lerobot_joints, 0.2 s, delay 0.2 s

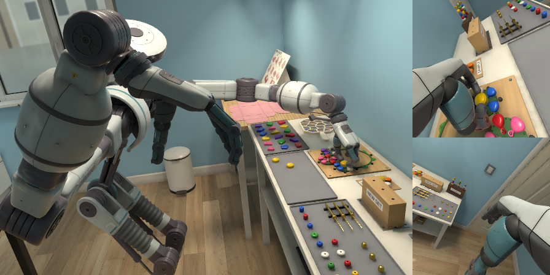R joints 16 82 65 97 87 -105 0, 475 -702 1300, 0 0 -100, 100 0 0, 119, tips 21 -14 152, 30 130 154, 6 130 155. L joints 108 26 -83 67 97 -55 -29, 903 19 877, 0 1 -100, -44 90 1, 13, tips 24 -35 133, 26 -81 135, 9 -55 85. Torso joints 409. Camera 611 -1231 1546, -19 91 -37, 98 15 -13
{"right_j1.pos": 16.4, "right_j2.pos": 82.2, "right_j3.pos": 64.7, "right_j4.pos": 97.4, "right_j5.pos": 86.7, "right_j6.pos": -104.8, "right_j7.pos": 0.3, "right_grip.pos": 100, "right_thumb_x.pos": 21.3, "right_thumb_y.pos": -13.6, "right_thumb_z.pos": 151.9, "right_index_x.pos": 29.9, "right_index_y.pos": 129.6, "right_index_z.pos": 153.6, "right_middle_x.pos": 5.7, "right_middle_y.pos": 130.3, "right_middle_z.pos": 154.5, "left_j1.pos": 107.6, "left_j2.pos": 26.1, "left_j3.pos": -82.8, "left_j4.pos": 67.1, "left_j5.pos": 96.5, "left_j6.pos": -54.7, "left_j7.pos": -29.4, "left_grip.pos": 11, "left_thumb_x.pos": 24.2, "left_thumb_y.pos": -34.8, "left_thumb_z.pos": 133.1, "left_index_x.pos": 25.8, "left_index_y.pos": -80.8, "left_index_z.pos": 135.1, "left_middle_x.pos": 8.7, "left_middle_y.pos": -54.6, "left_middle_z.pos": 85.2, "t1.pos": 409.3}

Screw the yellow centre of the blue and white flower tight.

{"right_j1.pos": 16.4, "right_j2.pos": 82.2, "right_j3.pos": 64.7, "right_j4.pos": 97.2, "right_j5.pos": 86.7, "right_j6.pos": -104.7, "right_j7.pos": 0.2, "right_grip.pos": 100, "right_thumb_x.pos": 21.2, "right_thumb_y.pos": -13.5, "right_thumb_z.pos": 151.9, "right_index_x.pos": 30.0, "right_index_y.pos": 129.5, "right_index_z.pos": 153.6, "right_middle_x.pos": 5.7, "right_middle_y.pos": 130.2, "right_middle_z.pos": 154.5, "left_j1.pos": 106.2, "left_j2.pos": 14.2, "left_j3.pos": -73.3, "left_j4.pos": 43.4, "left_j5.pos": 107.0, "left_j6.pos": -80.2, "left_j7.pos": -76.1, "left_grip.pos": 0, "left_thumb_x.pos": 24.5, "left_thumb_y.pos": -37.4, "left_thumb_z.pos": 131.9, "left_index_x.pos": 26.5, "left_index_y.pos": -77.8, "left_index_z.pos": 134.0, "left_middle_x.pos": 8.7, "left_middle_y.pos": -54.6, "left_middle_z.pos": 85.1, "t1.pos": 409.2}
